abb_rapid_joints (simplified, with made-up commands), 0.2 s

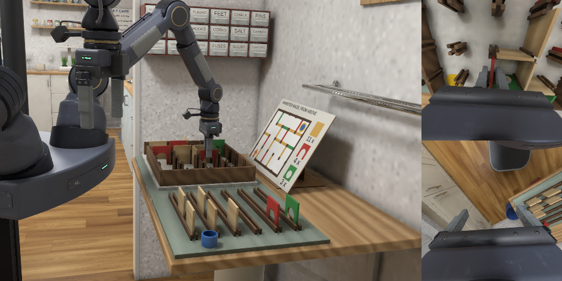R joints -14 -3 -4 118 -21 70 18, 321 -229 1124, 0 0 -100, 0 100 0, 110. L joints 29 40 -29 92 10 36 -28, 353 541 866, 0 0 -100, -47 88 0, 19. Torso joints 586. Base. Camera 676 -943 1265, -20 95 -22, 98 22 4
T_ROB_R: MoveAbsJ [-14.0,-3.4,-3.8,118.0,-21.3,70.5,18.2], v10, fine, tool0;
T_ROB_R: g_MoveTo 110.0;
T_ROB_L: MoveAbsJ [28.9,40.4,-29.3,92.2,9.7,36.0,-28.5], v10, fine, tool0;
T_ROB_L: g_MoveTo 18.7;
Set_torso [586.2];
Set_base [0.0,0.0,0.0];

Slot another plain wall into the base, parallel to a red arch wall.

T_ROB_L: MoveAbsJ [28.9,40.3,-29.3,92.2,9.7,36.1,-28.4], v10, fine, tool0;
Set_base [-0.3,0.1,0.0];
